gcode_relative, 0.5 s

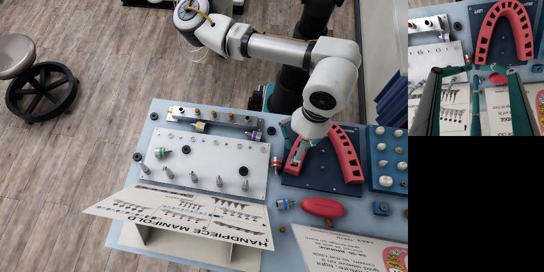R 558 -25 140, 0 -1 -100, 58 82 0, 22, tips 0 -18 199, 15 9 199, -15 8 199. Base. Camera 906 -147 868, -42 -17 -89, -22 97 -8

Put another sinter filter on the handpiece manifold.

G91 G1 X-0.1 Y-6.0 Z-0.5 A0.4 B0.0 C0.0 S22.0
M100 (base) 0.2 -1.1 0.0
